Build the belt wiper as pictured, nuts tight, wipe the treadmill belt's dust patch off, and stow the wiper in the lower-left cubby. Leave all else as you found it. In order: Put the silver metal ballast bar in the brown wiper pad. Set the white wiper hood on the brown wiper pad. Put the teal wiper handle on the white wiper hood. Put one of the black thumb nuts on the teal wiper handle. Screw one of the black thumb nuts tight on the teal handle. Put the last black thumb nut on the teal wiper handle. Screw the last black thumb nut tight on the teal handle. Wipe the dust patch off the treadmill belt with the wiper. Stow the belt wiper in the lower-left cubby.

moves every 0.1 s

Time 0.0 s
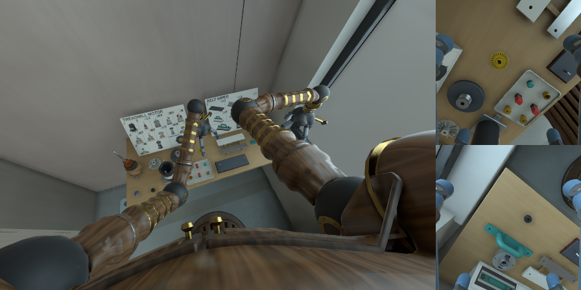C558 R619686397500600500402500482195t500390679i609500679m500609679r391500679e524604355 L470696384500600500598500518195t500610679i610500679m500390679r390500679e451659287 E490558

R499499499 L499499499
Ri503500499r497500499
Ri513500494r487500494
R499498498i523500489r477500489
Ri526500486r474500486
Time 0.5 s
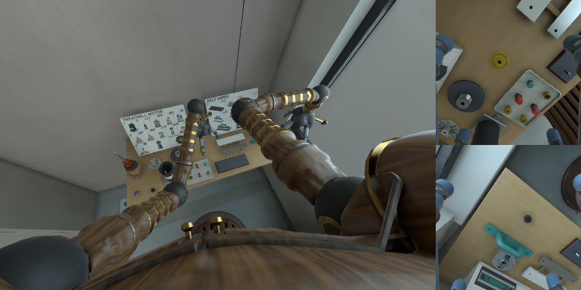C558 R619686397500600500402500482195t500390679i626500672m500609679r374500672e524604355 L470696385500600500598500518195t500610679i610500679m500390679r390500679e451659287 E490558

Ri522500486r478500486
Ri515500489r485500489
hold
Ri504500496r496500496
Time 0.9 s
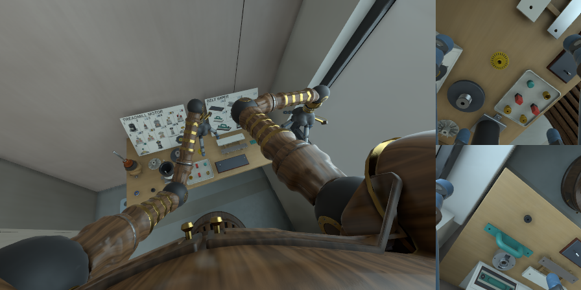C558 R619686397500600500402500482195t500390679i644500659m500609679r356500659e524604355 L470696385500600500598500518195t500610679i610500679m500390679r390500679e451659287 E490558

Rt500501500 Li499500500m500501500r501500500
Rt500506500m500494500 L497498497t500494500i494500500m500506500r506500500
Rt500511500m500489500 L493495496501500500500t500488500i488500500m500512500r512500500e504500498
Rt500511500m500489500 L491492497502500500500t500489500i488500500m500511500r512500500e512500496
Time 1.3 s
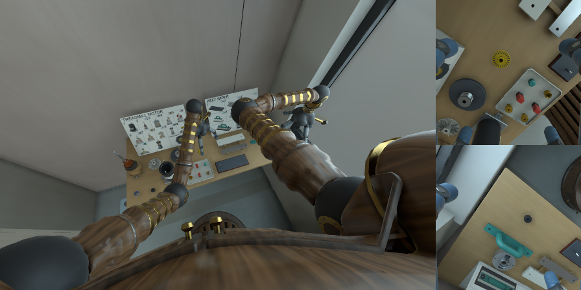C558 R619686397500600500402500482182t500399679i641500662m500601679r359500662e524604355 L469695384500600501598500518182t500601679i600500679m500400679r400500679e452660286 E490558

Rt500509500m500489500 L491491496502500500500t500491500i489500500m500511500r511500500e522499495
Rt500506500m500489500 L491494494502500500500t500494500i489500500m500511500r511500500e526498494
Rt500505500m500489500 L491495494t500495500i489500500m500511500r511500500e521497495
Rt500505500m500489500 L489493494501500501500t500494500i489500500m500511500r511500500e515497497
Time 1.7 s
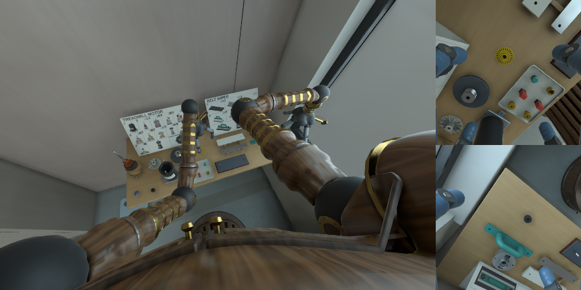C558 R619686397500600500402500482160t500408679i641500662m500588679r359500662e524604356 L464692383501600503598499518160t500592679i587500679m500413679r413500679e461660283 E490558

Rt500507500m500489500 L483488493503500501500t500493500i489500500m500511500r511500500e519497496
Rt500508500m500489500 L477485491504500500500t500492500i489500500m500511500r511500500e523497494
Rt500508500m500489500 L475483489504500500500t500492500i489500500m500511500r511500500e521495495
Rt500508500m500489500 L469479487504500501500t500491500i488500500m500512500r512500500e522493497
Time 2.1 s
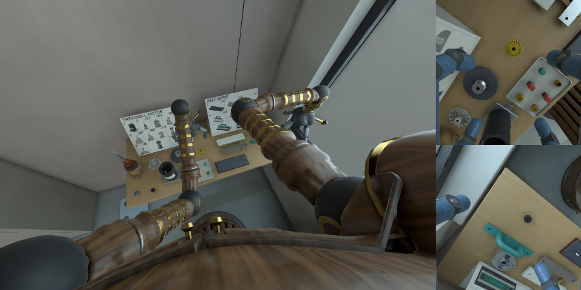C558 R619686397500600500402500482138t500417679i641500662m500574679r359500662e524604355 L455685379501600510598497518137t500582679i574500679m500426679r426500679e469659279 E490558

Rt500508500m500489500 L462475484504500502500t500491500i488500500m500512500r512500500e525491500
Rt500508500m500488500 L457474482504500501500t500491500i488500500m500512500r512500500e526488504
Rt500508500m500488500 L455475480503499501500t500491500i488500500m500512500r512500500e525485509
Rt500508500m500488500 L454476479502499502500t500490500i488500500m500512500r512500500e522483514
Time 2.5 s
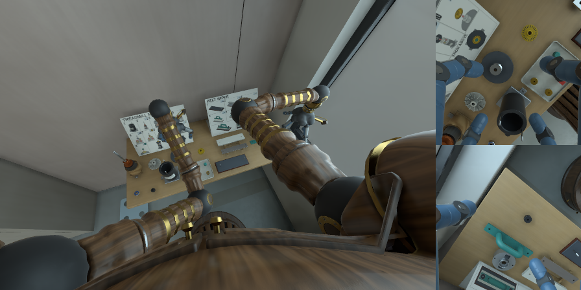C558 R619686397500600500402500482114t500428679i641500662m500561679r359500662e524604356 L436675372501599516598496518111t500571679i560500679m500440679r440500679e479655279 E490558

Rt500510500m500487500 L454478479501500503500t500488500i488500500m500512500r512500500e519481519
Rt500512500m500488500 L454479479500500503500t500488500i487500500m500513500r513500500e515480524
Rt500512500m500494500 L453480479499499503500t500488500i487500500m500513500r513500500e510478528
Rt500513500m500496500 L453481478499499503500t500487500i487500500m500513500r513500500e508474532
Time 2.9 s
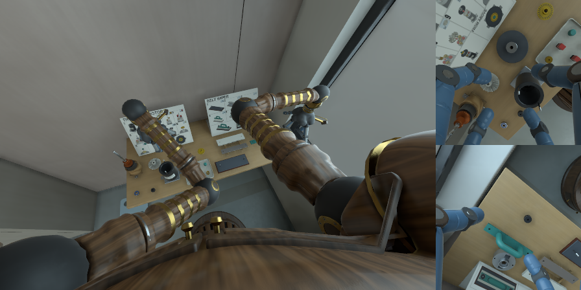C558 R619686397500600500402500482088t500442679i641500662m500549679r359500662e524604356 L416666363498598517598499518081t500556679i544500679m500455679r456500679e486647288 E490558

Rt500513500 L453481478499499503500t500487500i487500500m500513500r513500500e508470536
Rt500503499i504500496m500493498r496500496 L453482476t500487500i487500500m500513500r513500500e505467538
Rt500508497i501500499m500484495r499500499 L454483473499500503500t500487499i494500499m500506499r506500499e501464539
R493497499500498497500t500503499i505500496m500497499r495500496 L455486470498500503500t500487499i495500499m500506499r505500499e498462539
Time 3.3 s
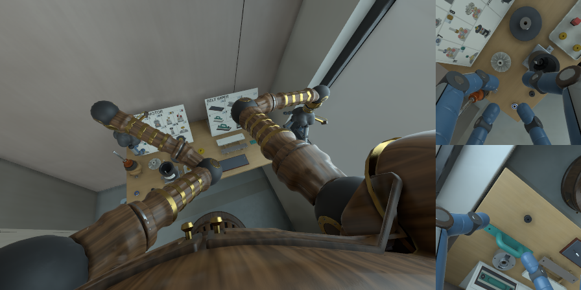C558 R619686397500600500402500481067t500452678i640500663m500539676r360500663e524604355 L396659351496599517598501518051t500539679i532500679m500468679r468500679e488633303 E490558

R484494499499496492500t500509498i503500497m500494498r497500497 L457489467497499502500t500499499i497500499r503500499e491466537
R475490500498494488500t500500502i505500496m500509503r495500496 L457491464t500496498i488500496m500512496r512500496e479482528
R469488501497493485500i505500496r495500496 L458494461497500501500t500498500i499500500m500501500r501500500e470500518
R468488501496492484500i505500496r495500496 L460496459497500501500t500497501
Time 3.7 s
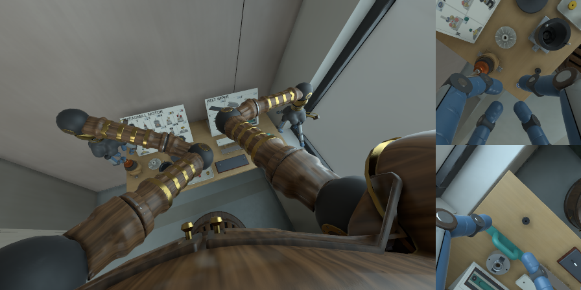C558 R610683397516599498405515473070t500454679i642500661m500544678r358500661e508609347 L381656338495599513598503518040t500534677i525500677m500475677r475500677e480625315 E490558

R471488503496491484500t500499500 L463496459497499501500t500498501
R477489504497491484500i501500499m500501500r499500499 L465497459497499501500t500496501e463506511
R481489506497492484500i501500499r499500499 L466498459497500500500t500494497i491500496m500509496r509500496e462502513
R483488508497492485500i502500498r498500498 L466498458497500500500t500488494i481500491m500518491r519500491e463490519
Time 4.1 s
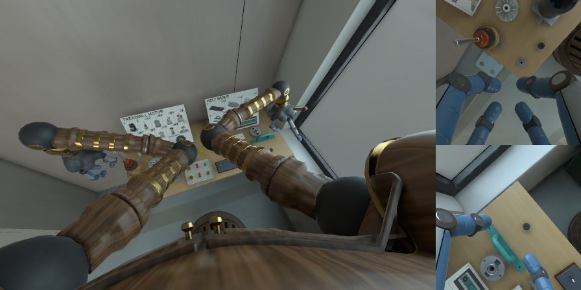C558 R601677400540592497415536460073t500453679i644500659m500546679r356500659e494617333 L366655320494599510598504518038t500530678i528500678m500472678r472500678e464628321 E490558

R485487509496492485500 L466497458497500500500t500500501i502500501m500498501r498500501e465479524
R486487510496492484500 L468497457497499500500e465470527
R487488510497491484500r497500497 L471498455497499500500e465461529
R488488509497491484500i503500497 L476498452497500500500t500502501e464457527
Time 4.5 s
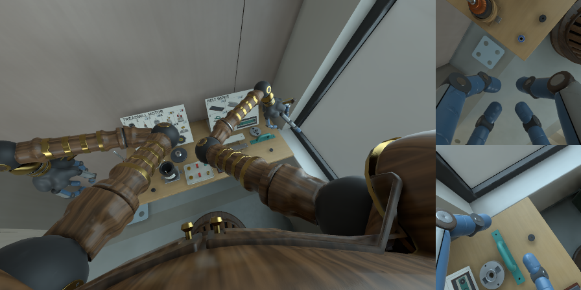C558 R595670405563577500434553447074t500453679i644500660m500547679r356500660e489624322 L350655298496600506598503518038t500529679i529500678m500471678r471500678e447615332 E490558

R488487508497492484500 L480497450497500500500e461456523
R488487509497492484500 L485498448497499500500e459454519
R488488509497491485500 L489499447497500500500e457459513
R488488509497491485500 L492498446497500499500e455480502
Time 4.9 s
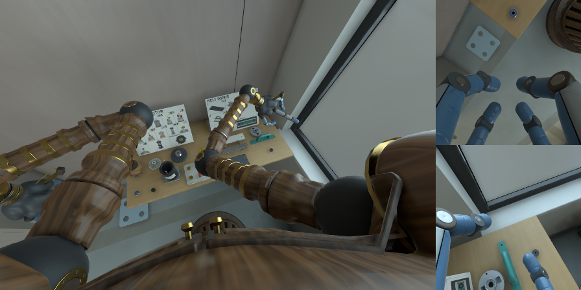C558 R589664409579560505456564437074t500453679i644500660m500547679r356500660e489632313 L344654276497600504598502518040t500530679i530500679m500471679r470500679e426596341 E490558

R489488509497492484500 L494498445e456501493
R489488509497492484500 L496499446498499499500e455495492
R490488509497491484500 L497499446498500499500e452487491
R491489509497491484500 L499499446498500499500e454497486
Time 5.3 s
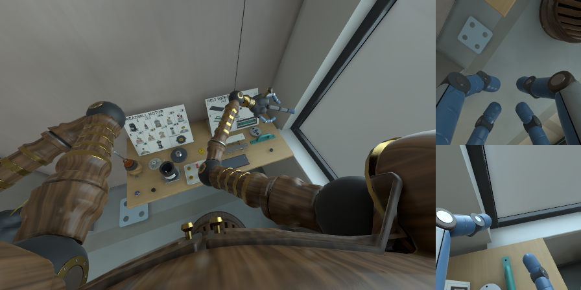C558 R584658414591540514481568429074t500453679i644500660m500547679r356500660e492640305 L342654252499600502598501518040t500530679i530500679m500471679r470500679e403592337 E490558

R493489509498492484500 L502499446e456508480
R494488510498492484500 L506499446e458511477
R496488511497491485500 L509499446499500499500e455496478
R498489511497491485500 L513500447e454488476
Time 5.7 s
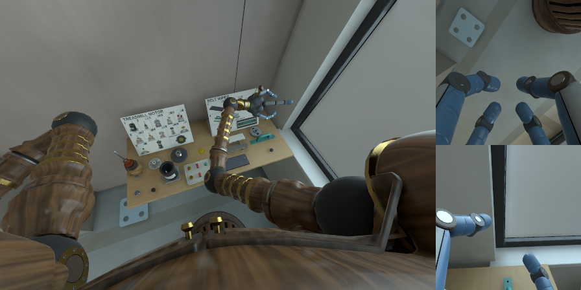C558 R582652420595519525506566425074t500453679i644500660m500547679r356500660e498648300 L344655229500600501598500518040t500530679i530500679m500471679r470500679e381594326 E490558

R500489511497491484500 L515500448e458498472
R501489512497491484500 L517500448e462509467
R501489512497491484500 L518499448e463512463
R502489511497491484500 L517500453e467509464
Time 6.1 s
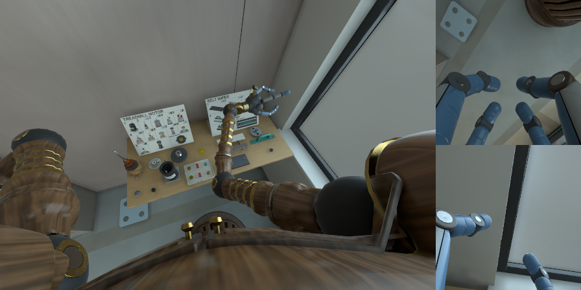C558 R581646426593497537532558425074t500453679i644500660m500547679r356500660e506654297 L352655206500600501598500518040t500530679i530500679m500471679r470500679e361595310 E490558

R502488511497491484500 L514500460e469492470
R502488512498491484500 L509499474e479484483
R502489512498491484500 L505499490e493489496
R503490512497491484500
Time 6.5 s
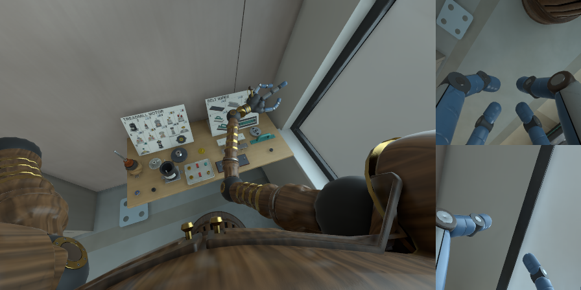C558 R581641433584477549553544428074t500453679i644500660m500547679r356500660e515660295 L355655198500600501598500518040t500530679i530500679m500471679r470500679e351591300 E490558

R503489512497491484500
R503488512497491484500 L501499499
R502487511497491484500
R502486510497491484500
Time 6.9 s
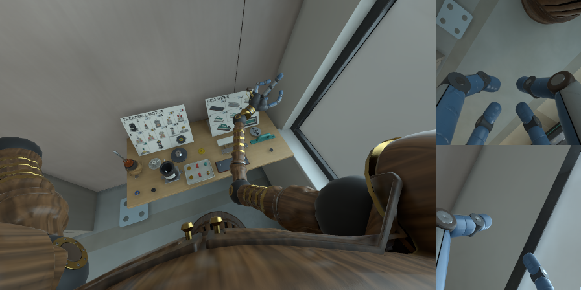C558 R581635439570461560571526434074t500453679i644500660m500547679r356500660e525664292 L354655198500600500598500518040t500530679i530500679m500471679r470500679e351591300 E490558

R503487510497491484500
R503487511497491484500
R504487512497491484500
R503487512497490484500
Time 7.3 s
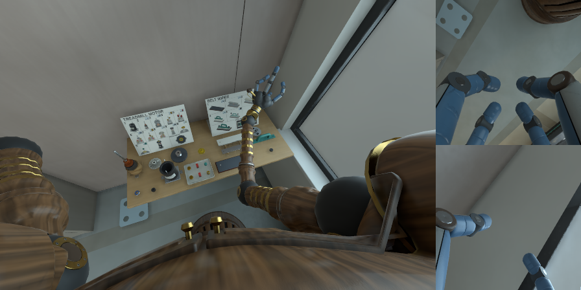C558 R580629445551450570582504443074t500453679i644500660m500547679r356500660e534666292 L354655198500600500598500518040t500530679i530500679m500471679r470500679e351591300 E490558

R503487511497490484500
R503488509498491485500
R503490508498493487500
R503493505498495492500
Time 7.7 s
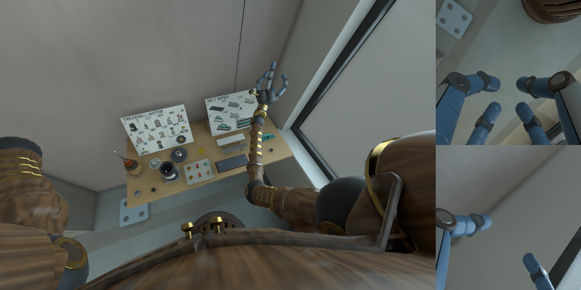C558 R580625450533444576587485452074t500453679i644500660m500547679r356500660e543668292 L354655198500600500598500518040t500530679i530500679m500471679r470500679e350591300 E490558

hold
R501498499500499499500
hold
hold
hold
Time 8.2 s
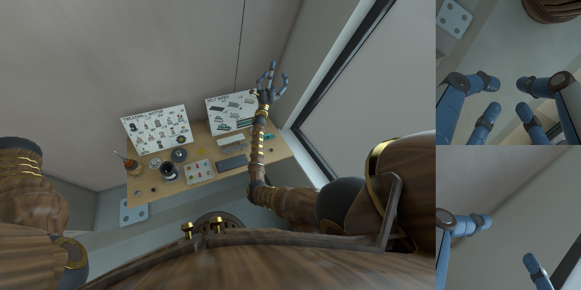C558 R580624450530444577587483454074t500453679i644500660m500547679r356500660e544668292 L354655198500600500598500518040t500530679i530500679m500471679r470500679e351591300 E490558

R503499498
R503498498 L502499498
R503498498 L503499498
hold
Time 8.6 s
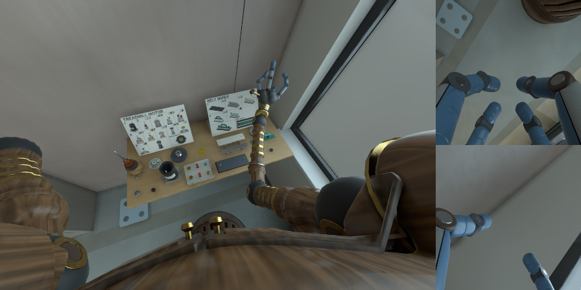C558 R581624450530444577587483454074t500453679i644500660m500547679r356500660e545668292 L354655197500600500598500518040t500530679i530500679m500471679r470500679e350592300 E490558

hold
L501499499
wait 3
R501499499
R501498500499499499500
R501498501
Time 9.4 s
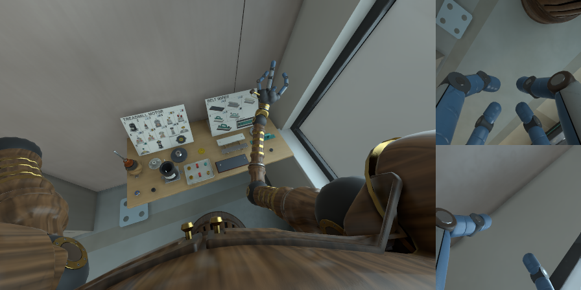C558 R580624450530444577587483454074t500453679i644500660m500547679r356500660e545668292 L354655197500600500598500518040t500530679i530500679m500471679r470500679e350591300 E490558

R502498501499499499500
R501498502498499499500
R501497502498499499500e505500502
R501497502498499499500e506500502
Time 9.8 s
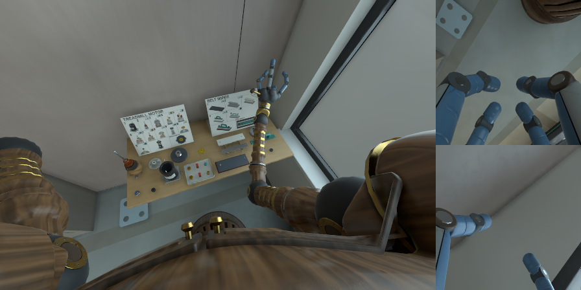C558 R580623451528446579588480456074t500453679i644500660m500547679r356500660e546668292 L354655197500600500598500518040t500530679i530500679m500471679r470500679e350592300 E490558

R501497502497499498500e505500502
R500497503497498498500
R500497503497498498500
R499497503496498498500e507500501
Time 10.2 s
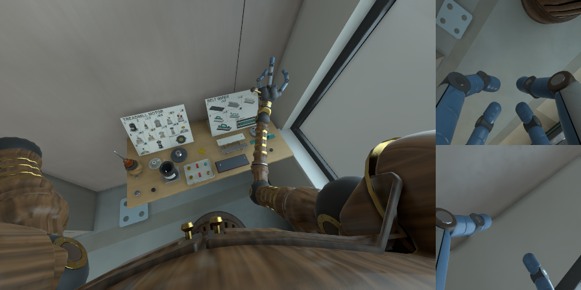C558 R580622453524449582588476459074t500453679i644500660m500547679r356500660e548668292 L354655197500600500598500518040t500530679i530500679m500471679r470500679e350591300 E490558

R499498503496498497500
R500498503496498497500
R499498503496498497500e508500501
R498499503495497497500
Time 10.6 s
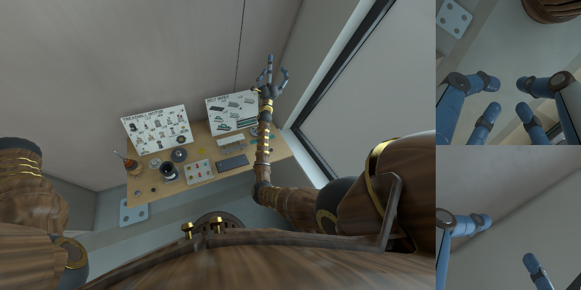C558 R578621455520453586588469463074t500453679i644500660m500547679r356500660e551668292 L354655197500600500598500518040t500530679i530500679m500471679r470500679e350592300 E490558

R498501503494497497500
R497501502494498497500
R497502501494498497500e509501499
R497503501494497497500
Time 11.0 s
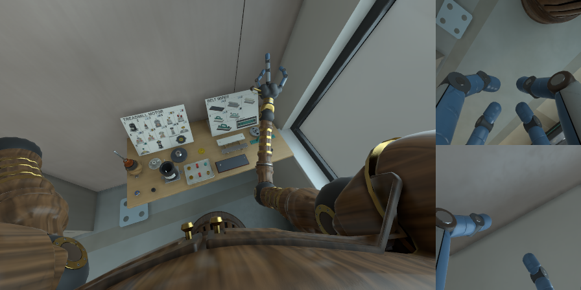C558 R576622457515460590587462469074t500453679i644500660m500547679r356500660e554669291 L354655197500600500598500518040t500530679i530500679m500471679r470500679e350592300 E490558

R497504500494497497500
R495505500493497496500
R495506500493497496500
R495506499493497496500
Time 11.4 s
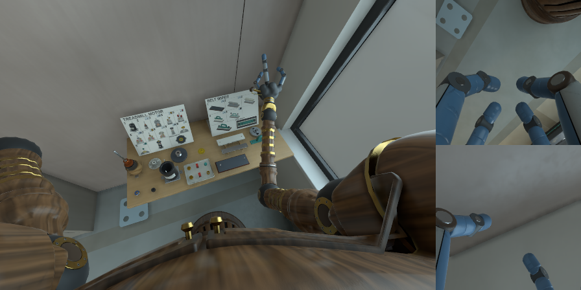C558 R574625458509469595586454477074t500453679i644500660m500547679r356500660e558669289 L354655197500600500598500518040t500530679i530500679m500471679r470500679e350591300 E490558

R494508498492497496500
R494509497492497496500
R494510496492497497500
R494511495492497497500
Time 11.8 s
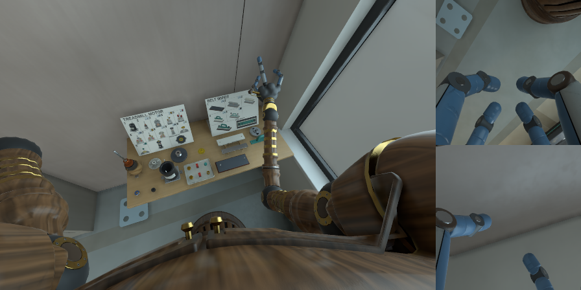C558 R571630457504480598584447486074t500453679i644500660m500547679r356500660e561670287 L354655197500600500598500518040t500530679i530500679m500471679r470500679e350591300 E490558

R493512494492497496500
R492513493492497496500e508501495
R492513493492497497500e509501495
R494514492491497497500e507501495
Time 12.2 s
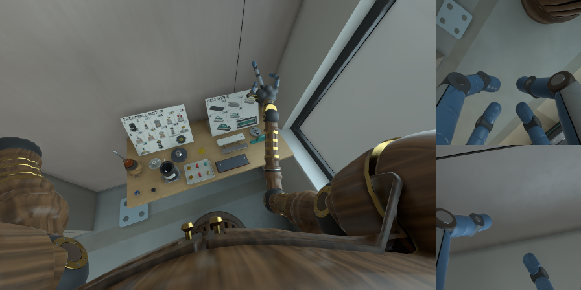C558 R567636454499492600581441496074t500453679i644500660m500547679r356500660e564670284 L354655197500600500598500518040t500530679i530500679m500471679r470500679e350591300 E490558

R492514491491496497500e505500495
R492515490491497497500e504500495
R491514490492497497500e504501495
R492515489492497497500e504501495
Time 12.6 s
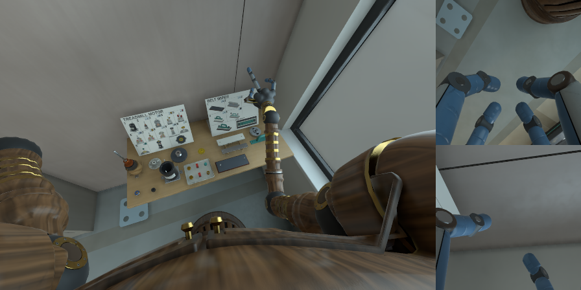C558 R562643451494505600578438508074t500453679i644500660m500547679r356500660e565671281 L354655197500600500598500518040t500530679i530500679m500471679r470500679e350592300 E490558

R492514488492497497500e504501495
R492514488491497497500e503501496
R491514487492496498500e503500496
R491513487492496498500e503500495
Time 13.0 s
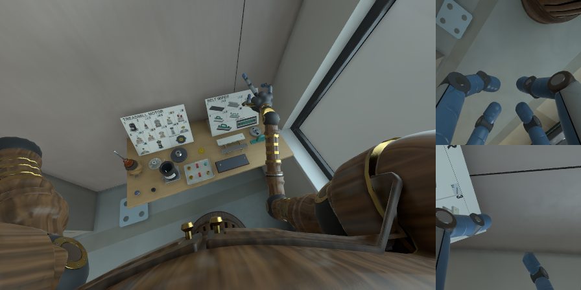C558 R557650445490518598574436519074t500453679i644500660m500547679r356500660e566672278 L354655197500600500598500518040t500530679i530500679m500471679r470500679e350591300 E490558

R492513487492497498500e502500496
R491512486492497498500e502501496
R492512486493497498500e502501496
R492511486493497498500e503501497
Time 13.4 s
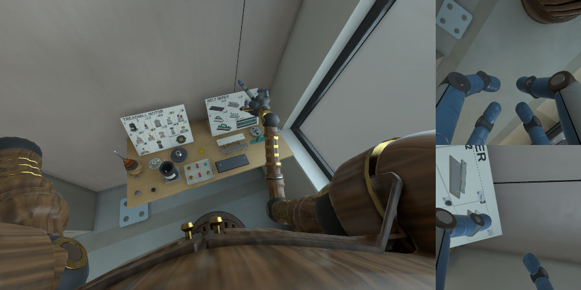C558 R553656439487529595571436529074t500453679i644500660m500547679r356500660e566672275 L354655197500600500598500518040t500530679i530500679m500471679r470500679e350591300 E490558

R493510487493498498500e503500498
R493509487494498498500e502500498
R493508487494497499500e502500498
R493508487494497499500e502500498
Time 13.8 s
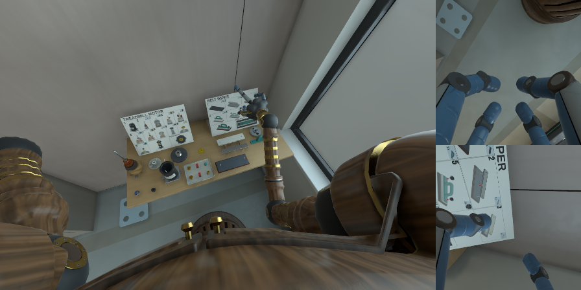C558 R549661434484538591568437538074t500453679i644500660m500547679r356500660e565673273 L354655198500600500598500518040t500530679i530500679m500471679r470500679e350591300 E490558

R493507487494498499500e503500499
R494506488495498499500e503500499
R495506489495498499500e503500499
R495505490496498499500e503499499
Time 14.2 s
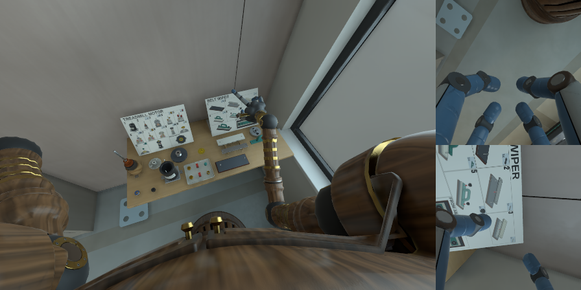C558 R546664429482545587565439545074t500453679i644500660m500547679r356500660e564673271 L354655198500600500598500518040t500530679i530500679m500471679r470500679e350591300 E490558

R495504490496498499500e503500499
R497504490496498499500e503500500
R497503492497498500500e504500500
R498503493497499500500e505499500
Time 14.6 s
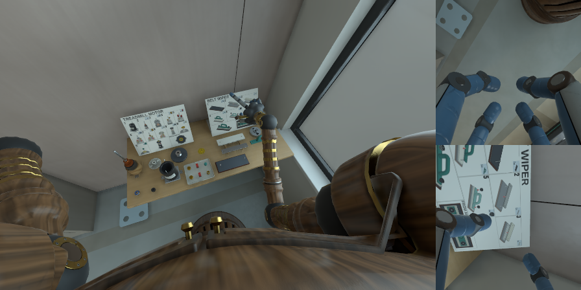C558 R543666425480550584563441550074t500453679i644500660m500547679r356500660e564673270 L354655198500600500598500518040t500530679i530500679m500471679r470500679e350591300 E490558

R498502493497499499500e504500501
R498502494e504500501
R498501495499499500500
R500500496499499500500
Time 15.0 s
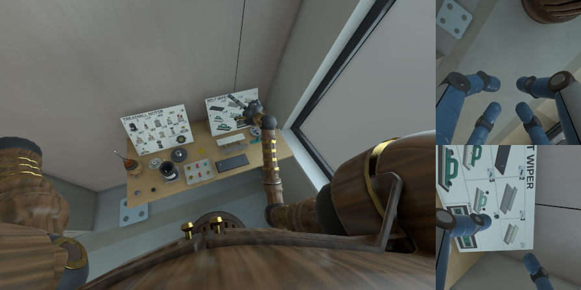C558 R542667423480552583562442552074t500453679i644500660m500547679r356500660e563673270 L354655198500600500598500518040t500530679i530500679m500471679r470500679e350591300 E490558

R500500497
hold
R502500498
hold
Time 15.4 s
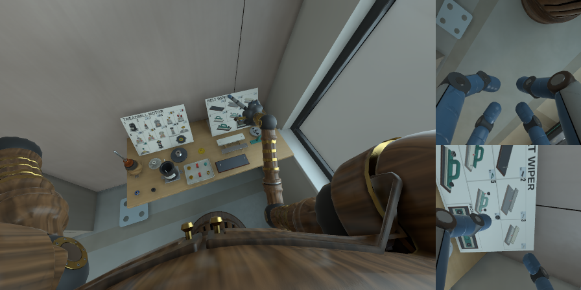C558 R542667422480553582562442553074t500453679i644500660m500547679r356500660e563673270 L354655198500600500598500518040t500530679i530500679m500471679r470500679e350591300 E490558

hold
R501500499
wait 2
R501500499
hold
R501500498
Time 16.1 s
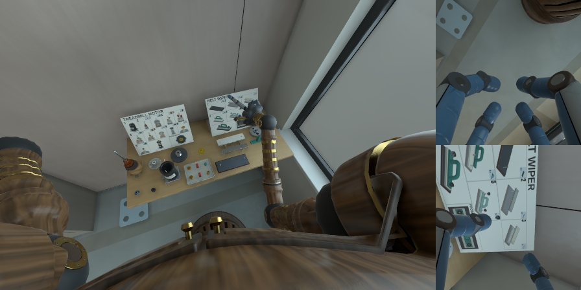C558 R542668422480553582562442553074t500453679i644500660m500547679r356500660e563673270 L354655198500600500598500518040t500530679i530500679m500471679r470500679e350591300 E490558

R501500498
hold
R501500499
R499500498499500500500
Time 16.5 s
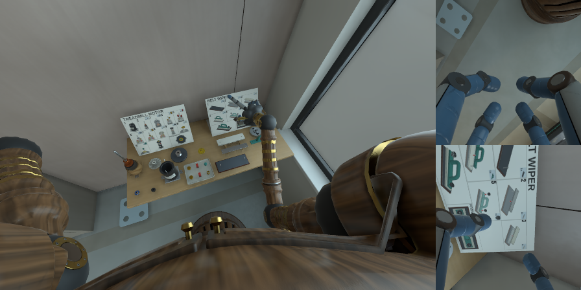C558 R541668422480553582562442553074t500453679i644500660m500547679r356500660e562673269 L354655198500600500598500518040t500530679i530500679m500471679r470500679e350591300 E490558

R496500497499498500500
R492500496499497499500
R488501495498495499500e516498505
R483502493497494499500e522497507
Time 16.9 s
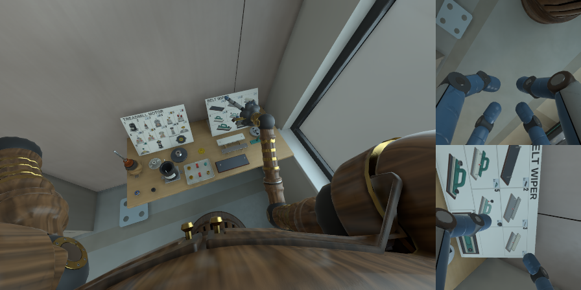C558 R536668421476556579558443558074t500453679i644500660m500547679r356500660e566673271 L354655198500600500598500518040t500530679i530500679m500471679r470500679e350591300 E490558

R480504491496493499500e522496508
R477505488496491499500e523496509
R473506485495490498500e525495510
R472507482494489497500e527493513
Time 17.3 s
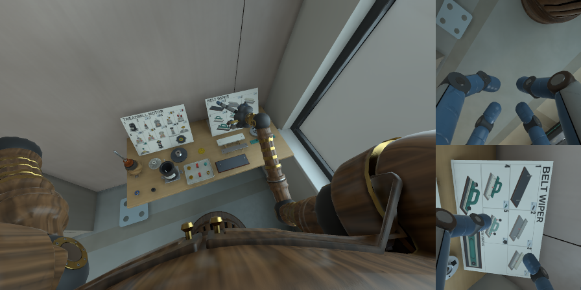C558 R524671415468562572548445569074t500453679i644500660m500547679r356500660e574671273 L354655198500600500598500518040t500530679i530500679m500471679r470500679e350591300 E490558

R472509479493488496500e529491515
R473512476492488496500e530490517
R473513472491487495500e530488518
R476515469491487494500e530487520
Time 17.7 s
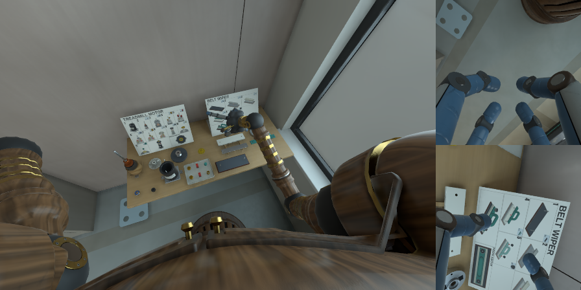C558 R512677404461572557530451582074t500453679i644500660m500547679r356500660e586668279 L354655198500600500598500518040t500530679i530500679m500471679r470500679e350592300 E490558

R479517466490486493500e530486521
R483518464489486492500e529484523
R488518462489487492500e527482524
R493519461489488491500e526481524
